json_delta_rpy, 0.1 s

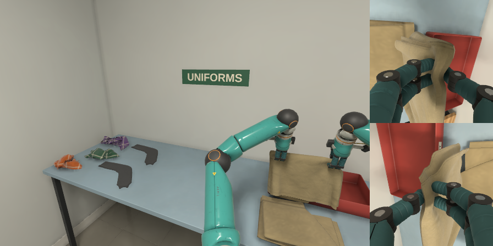R 633 -96 303, 47 -1 -88, -88 1 -47, 4, tips 0 -13 146, 12 8 146, -12 9 146. L 629 103 299, 47 0 -88, 88 0 47, 5, tips 0 19 145, 12 -3 146, -12 -3 146. Base. Camera -273 175 735, 87 37 -32, 38 -93 -3

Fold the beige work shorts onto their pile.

{"right": {"position": {"x": 10.3, "y": 1.3, "z": -1.5}, "rotation": {"roll": 0.2, "pitch": -0.4, "yaw": 0.2}, "grip": 0.00}, "left": {"position": {"x": 10.7, "y": 1.4, "z": -1.3}, "rotation": {"roll": -0.2, "pitch": -0.1, "yaw": 0.0}, "grip": 0.00}}
